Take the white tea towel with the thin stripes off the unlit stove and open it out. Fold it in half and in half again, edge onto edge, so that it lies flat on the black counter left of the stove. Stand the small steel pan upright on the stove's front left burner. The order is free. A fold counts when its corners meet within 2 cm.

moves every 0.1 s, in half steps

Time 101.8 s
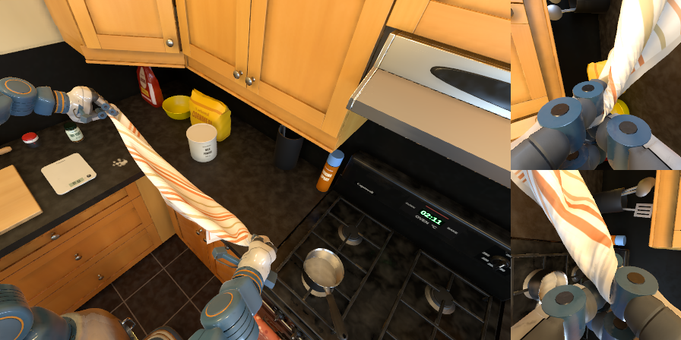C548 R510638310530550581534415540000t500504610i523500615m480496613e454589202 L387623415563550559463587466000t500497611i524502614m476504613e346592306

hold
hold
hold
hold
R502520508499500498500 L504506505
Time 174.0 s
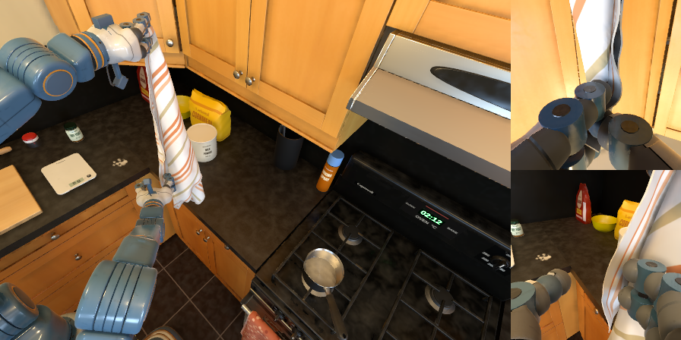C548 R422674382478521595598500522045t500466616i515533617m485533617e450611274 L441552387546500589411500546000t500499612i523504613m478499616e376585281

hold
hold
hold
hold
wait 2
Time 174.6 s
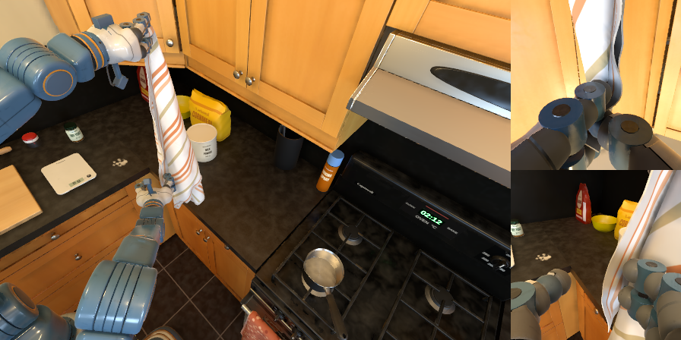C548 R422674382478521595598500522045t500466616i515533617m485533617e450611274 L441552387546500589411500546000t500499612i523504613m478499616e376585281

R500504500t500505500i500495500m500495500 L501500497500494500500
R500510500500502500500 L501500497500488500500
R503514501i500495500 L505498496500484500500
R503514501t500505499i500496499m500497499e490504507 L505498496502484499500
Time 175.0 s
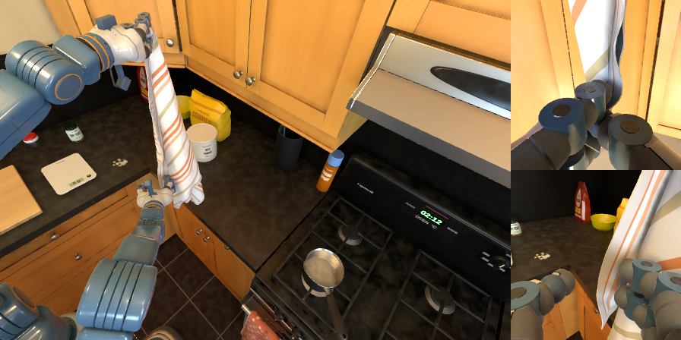C548 R423676382479521596598500521036t500470616i515529617m485529617e449612275 L441552386537500593407500537000t500499612i523504613m478499616e382586278

R503512501t500501500i500498500m500498500 L503500497500484500500
R500512500500502500500 L501500497500482500500
R501514502 L501498497500482500500
R501514502e488504508 L505498496500484500500
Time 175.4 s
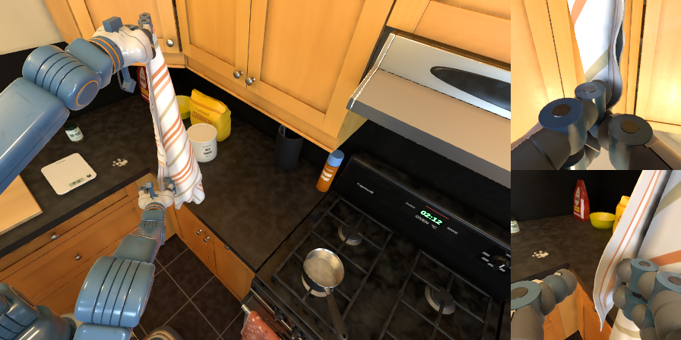C548 R423679382480521596598500520034t500471616i515527617m485527617e448613277 L442552386525500597403500525000t500499612i523504613m478499616e392589275

R503512501e486504509 L503498497500484500500
R500512500500502500500e488504508 L501500497500482500500
R500514500e488506508 L502498495500482500500
R500514500e486506509 L505500496500484500500
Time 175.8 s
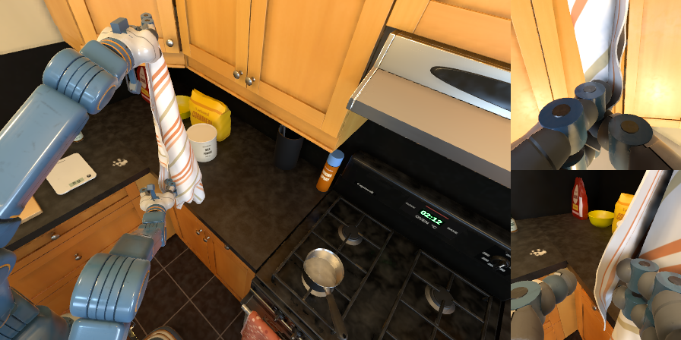C548 R423682382481521596598500520034t500471616i515527617m485527617e445614279 L443552385513500599401500513000t500499612i523504613m478499616e401592275

R501512502e486506509 L503500497500484500500
R501512502500502500500e488506508 L501498497502484499500
R503512501e488506508 L501498497502486499500
R500508500e487504506 L501500497500488500500
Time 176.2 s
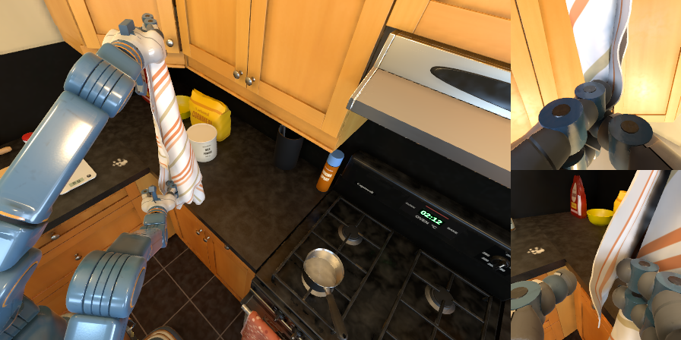C548 R424685383482521596598500519034t500471616i515527617m485527617e442615280 L443552385501500600400501501000t500499612i523504613m478499616e407596277

R500504500 L501500497500492500500
hold
R499500498
hold
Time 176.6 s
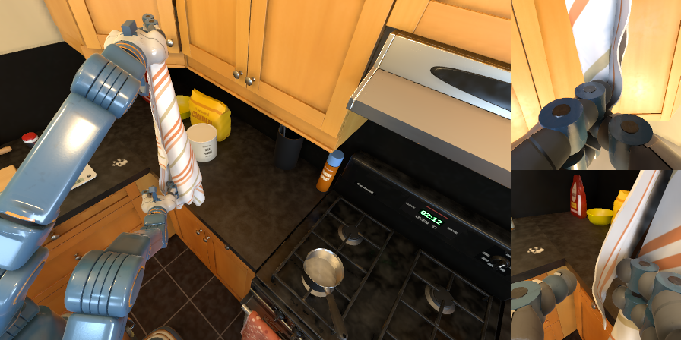C548 R424685383482521596598500519034t500471616i515527617m485527617e441615281 L443552384499500600400501499000t500499612i523504613m478499616e409597278

hold
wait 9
R503502501t500503500i500496500m500497500
R503506503t500505500i500495500m500495500
R503504503t500505500i500495500
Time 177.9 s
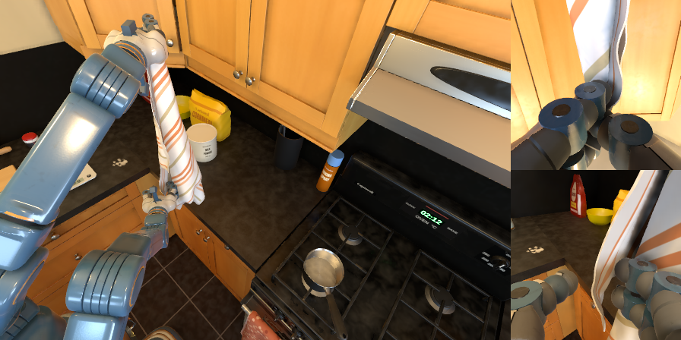C548 R424686383482521596598500519030t500473616i515525618m485525617e442616281 L443552384499500600400501499000t500499612i523504613m478499616e409597278

Rt500505500i500495500m500495500
Rt500505500i500494500m500495500
Rt500505500i500494500m500495500
Rt500505500i500494500m500495500
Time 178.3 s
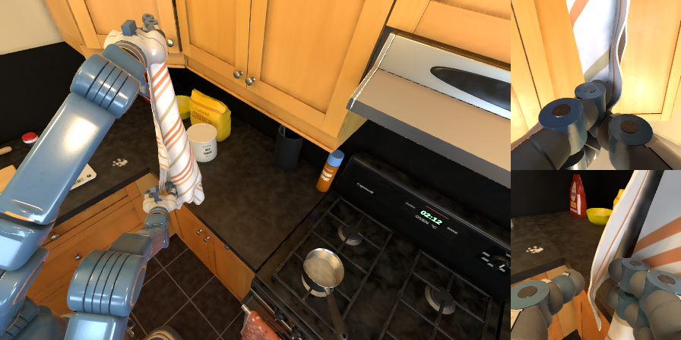C548 R424686383482521596598500519020t500478616i515520618m485521617e442616281 L443552384499500600400501499000t500499612i523504613m478499616e409597278

Rt500505500i500494500m500495500
Rt500505500i500493502m500495500
Rt500505500i500492502m500494501
Rt500506500i500491500m500493503
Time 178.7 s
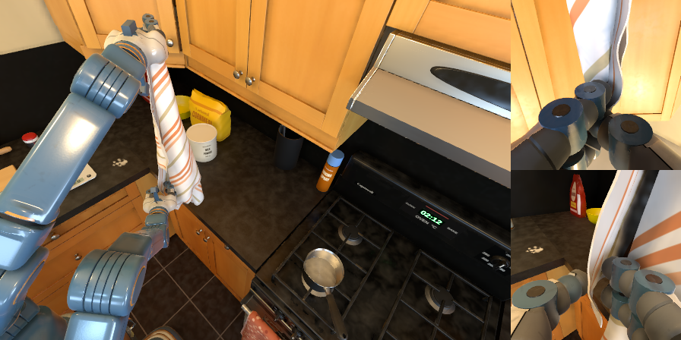C548 R424686383482521596598500519008t500484616i515514621m485515618e442616281 L443552384499500600400501499000t500499612i523504613m478499616e409597278

Rt500506500m500492501
Rt500506500m500492499
Rt500506500i500496498m500492497
Rt500506500
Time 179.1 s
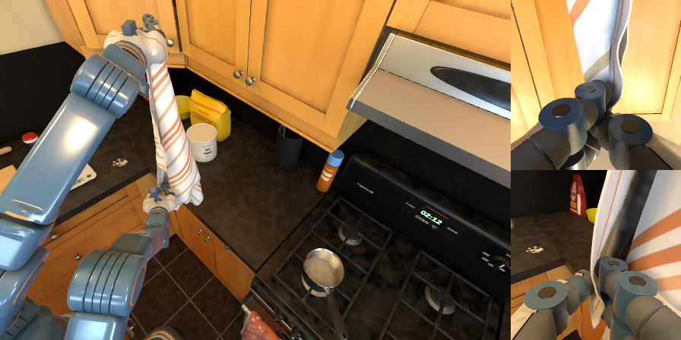C548 R424686383482521596598500519000t500490617i515507619m485508620e442616281 L443552384499500600400501499000t500499612i523504613m478499616e409597278

Rt500506499
hold
Rt500502499
Ri499501501
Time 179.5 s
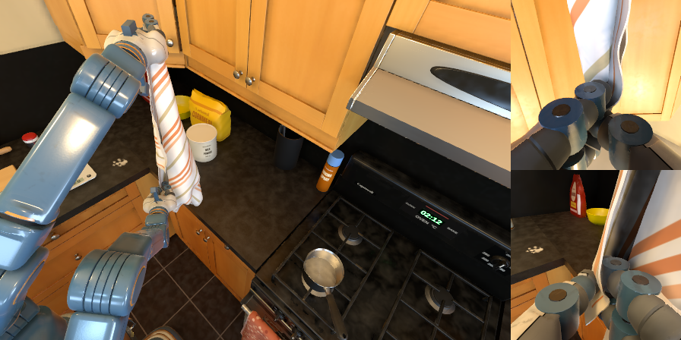C548 R424686383482521596598500519000t500493617i516508620m485508620e442616281 L443552384499500600400501499000t500499612i523504613m478499616e409597278

Rt500504498m501500500
Rt500512493i499494497m500494497
Rt500518487i499487492m500487493
Rt500521483i499483489m500483489
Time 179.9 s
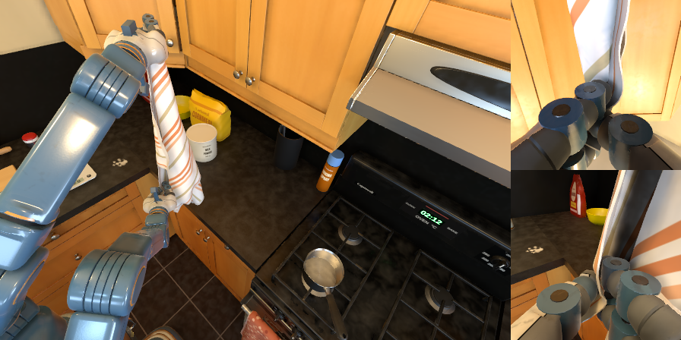C548 R424686383482521596598500519000t500495616i516508620m484508620e442616281 L443552384499500600400501499000t500499612i523504613m478499616e409597278

hold
Rm503485490
Rt500517486m505487492
Rt500515487i496485491
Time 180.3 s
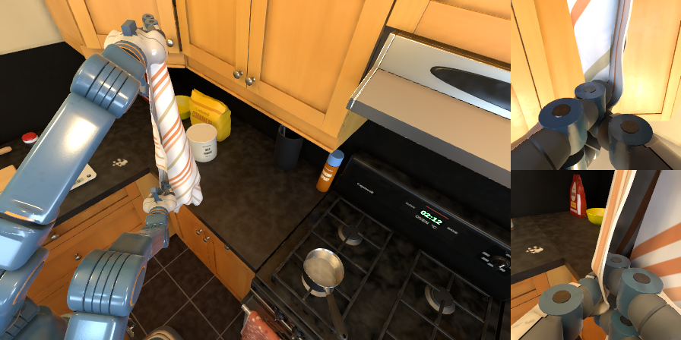C548 R424686383482521596598500519000t500500614i519507619m479503617e442616281 L443552384499500600400501499000t500499612i523504613m478499616e409597278

hold
Ri496484490m506487492
hold
Ri495484490
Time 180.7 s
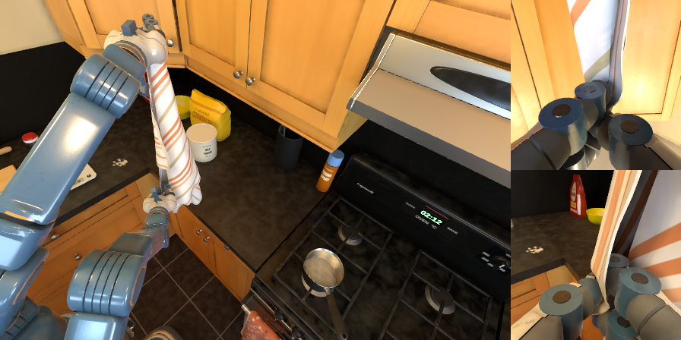C548 R424686383482521596598500519000t500500613i520506618m478503617e442616281 L443552384499500600400501499000t500499612i524504613m478499616e409597278

hold
hold
hold
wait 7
R500500496499500498500 L498500501
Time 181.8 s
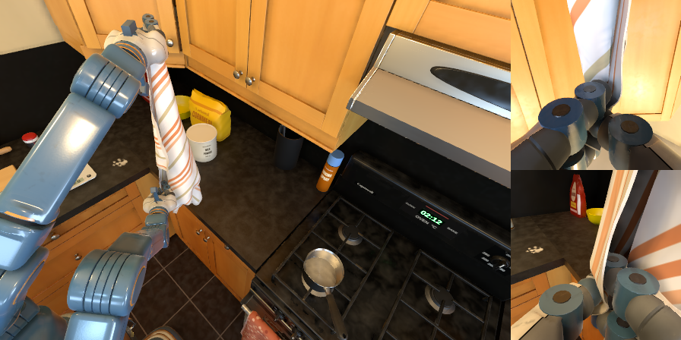C548 R424686383482521596598500519000t500500613i521505618m478502616e442616281 L443552384499500600400501499000t500499612i524504613m478499616e409597278

R506496484497496493500 L493506503498504496500
R514492467493494485500 L486514504497508493500
R520488453489490481500 L480520505497510488500
R524486443487488477500i494485490m507487491 L477524506496512486500
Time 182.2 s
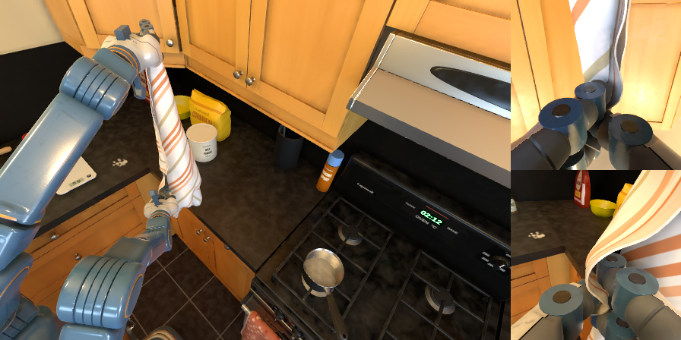C548 R428684375479529593596490525000t500500613i521504617m478502616e443611276 L440556386505502600400507505000t500499612i523504613m478499616e406595275

R528486441486488475500 L477528508494512487500
R523486445485488476500 L478528510494512487500
R517490457489490481500 L482522508495510489500
R513492470492492488500t500513489m508489493 L486514504497508493500
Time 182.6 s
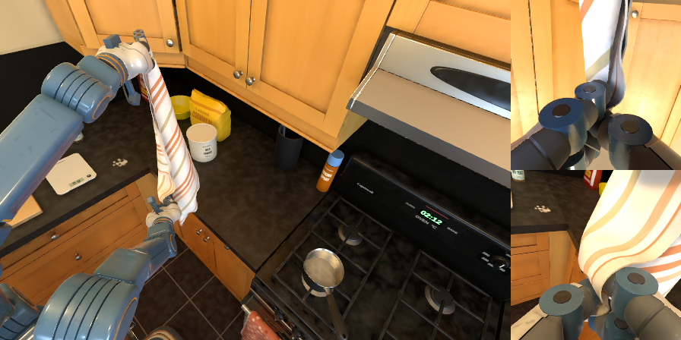C548 R433682364477541588591478534000t500501613i522501616m477500615e446602266 L436561388514505599402516513000t500499612i523504613m478499616e399592271

R509496485495496494500 L494506501498504496500
L498502501
L500500500
hold
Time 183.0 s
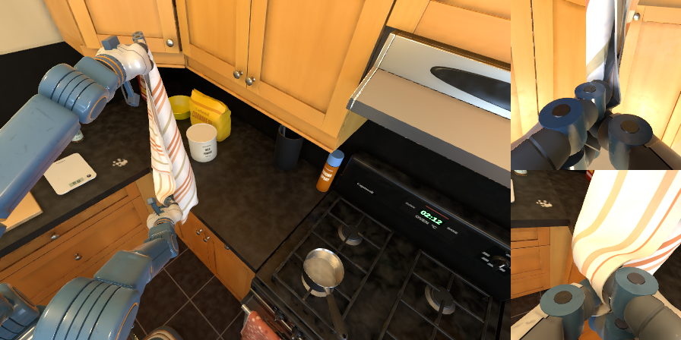C548 R434682364477543588591477535000t500501613i522501616m477499615e447601264 L436562388515505599402517514000t500499612i523504613m478499616e397591271

hold
hold
hold
R507496492500500496500 L491512504495502494500
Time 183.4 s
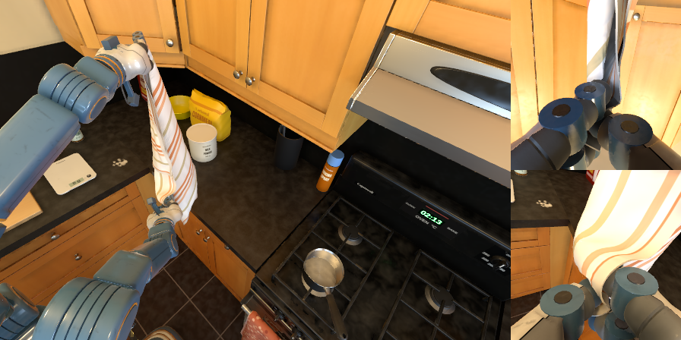C548 R434681363477543588591476535000t500501613i522501616m477499615e447601264 L436562388515505599403518514000t500499612i523504613m478499616e397591271

R518492481498500490500 L478526510490504487500
R527486472495500485500 L465538514485506483500
R531484468493502481500 L458548515481508478500
R537484465493502479500 L456556518479510474500
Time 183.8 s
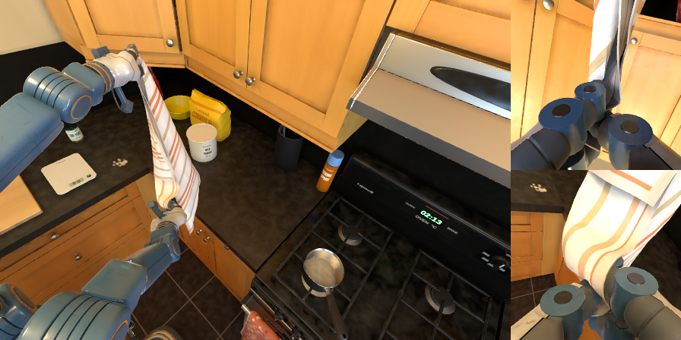C548 R440679357484548586587466535000t500501613i522501616m477499615e447597258 L428572391522515596407534516000t500499612i523504613m478499616e389588271

R537484465494500478500 L455558521479510474500
R539484465494500477500e503480459 L455558521478510475500
R539482465492502477500 L456556520478510475500
R538482463493502479500 L456556518478510475500
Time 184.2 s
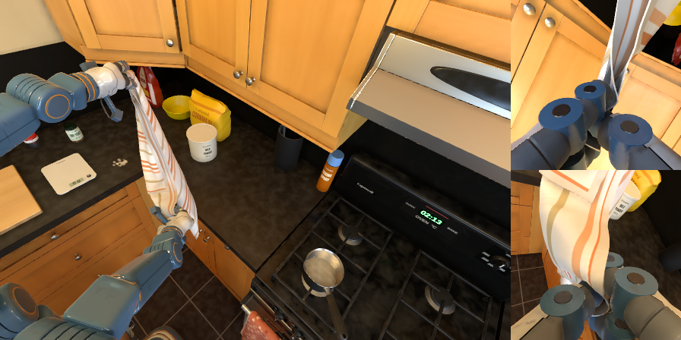C548 R449675349493555583581454537000t500501613i522501615m477499615e447593249 L418584396533525591417554515000t500498612i523504613m477499616e373584276

R537482465494500478500 L456556518478510475500
R537482465494500478500 L456558520477510473500
R538484467493502479500 L458560519478510475500
R536484468493502479500 L464562517480510476500e445508530
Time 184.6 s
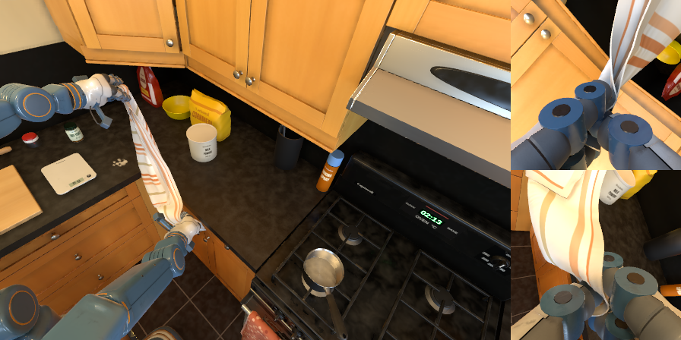C548 R456672343501558581573444539000t500501613i522500615m477499615e445589241 L410596400544532584429569511000t500498612i523504613m477499616e355585284

R534484469493502479500 L469560514481508478500e463506524
R535484471493502481500 L470556512479502483500e478504519
R532482474493502481500 L472558511480500490500e493504514
R532484474493502481500 L474560510481498493500e501502513
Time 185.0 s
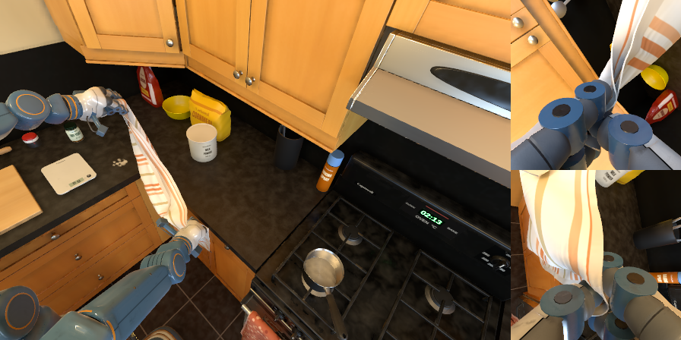C548 R465668336513562578564435541000t500501613i522500615m477499615e442587235 L402611403551539577439579500000t500498612i523504613m477499616e350586288

R531484472492504484500 L475560507480498494500e503502516
R529484473492504484500 L477560506479498492500e502502519
R530484475493502481500i493490493 L477562506481500491500t500488490e503504521
R531484477493502481500 L479562507481500493500e501504522
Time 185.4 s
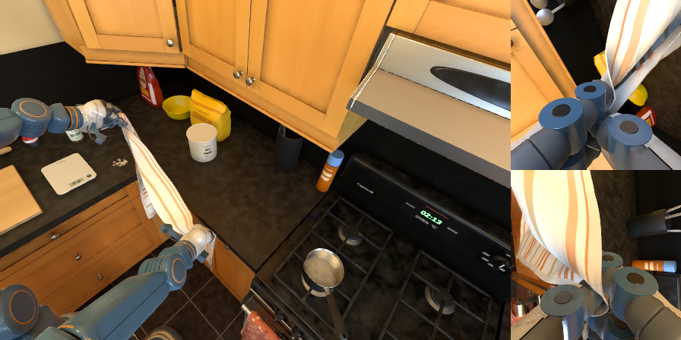C548 R471664330523563574555429544000t500501613i522500615m477499615e439586230 L397625405553547571444582487000t500498612i523504613m477499616e350587292

R529484478494504483500 L479562507480498494500e498506525
R529484476492504484500 L480562505480498494500e493508528
R530484475492502482500 L478562506481498493500e489510529
R531482477493502481500 L478562506481498491500t500488489e482512533
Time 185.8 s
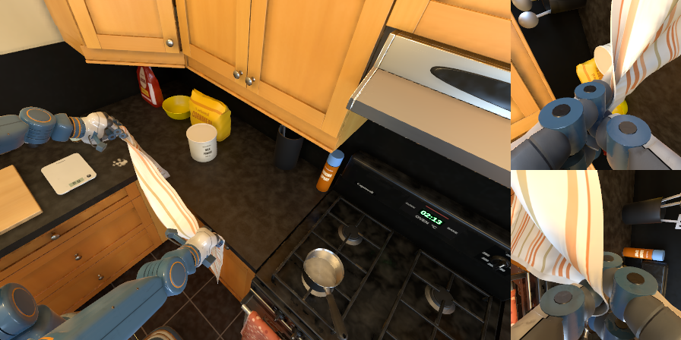C548 R478661324532564570546425547000t500501613i523499615m477499615e434585227 L393639407554554564449582474000t500498612i523504613m477499616e349588298

R529484478494502483500 L478562506481498491500e475516536
R529484476492502484500 L478562506480500494500
R529484476492504484500 L478560506480500494500
R524486480495504485500 L485550505484498494500
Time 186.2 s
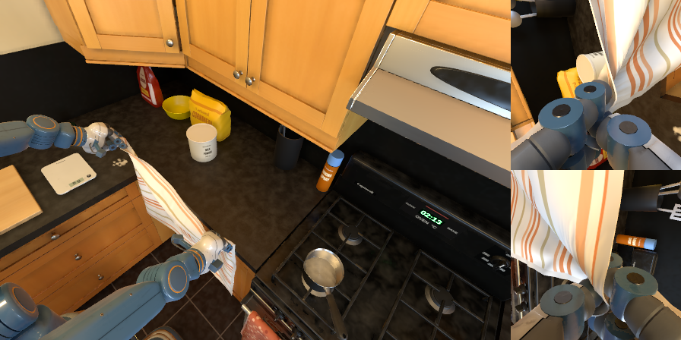C548 R485657319542562566538422550000t500501613i523499615m477499615e430584225 L388653408557560555454580461000t500498612i523504613m477499616e341593306

R517490485497502488500 L488536503489498496500
L494518501
hold
L500500500500500500500
